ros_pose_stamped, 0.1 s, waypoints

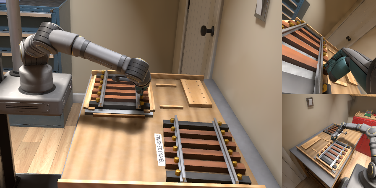R 489 -156 70, 2 29 -96, 34 90 28, 0, tips 18 37 67, 14 41 105, 5 37 63. Base. Camera 421 -1274 578, 5 91 -41, 100 -3 6
pose: {position: {x: 0.4890, y: -0.1558, z: 0.0704}, orientation: {x: -0.173, y: -0.974, z: -0.144, w: 0.013}}
gripper: {position: 0.0000}
thumb: {thumb_x: 0.0180, thumb_y: 0.0369, thumb_z: 0.0674}
index: {index_x: 0.0143, index_y: 0.0414, index_z: 0.1049}
middle: {middle_x: 0.0052, middle_y: 0.0368, middle_z: 0.0629}
base: {forward: 0.0000, left: 0.0000, turn_left: 0.000}

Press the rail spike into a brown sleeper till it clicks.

pose: {position: {x: 0.4907, y: -0.1479, z: 0.0803}, orientation: {x: -0.174, y: -0.974, z: -0.142, w: 0.012}}
thumb: {thumb_x: 0.0179, thumb_y: 0.0373, thumb_z: 0.0676}
index: {index_x: 0.0135, index_y: 0.0428, index_z: 0.1055}
middle: {middle_x: 0.0055, middle_y: 0.0369, middle_z: 0.0633}
base: {forward: 0.0000, left: 0.0007, turn_left: -0.001}
